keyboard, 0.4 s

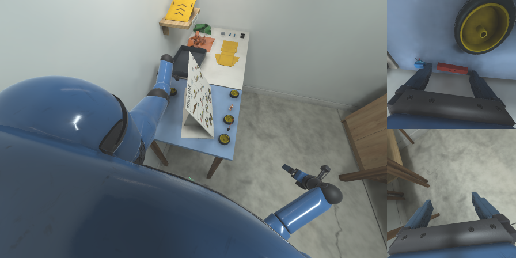R 557 739 158, 17 83 53, 86 14 -49, 94. L -233 656 752, -35 93 14, -37 0 -93, 90. Base. Camera 1475, 0 86 51, 100 0 0

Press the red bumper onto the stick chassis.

L> x58
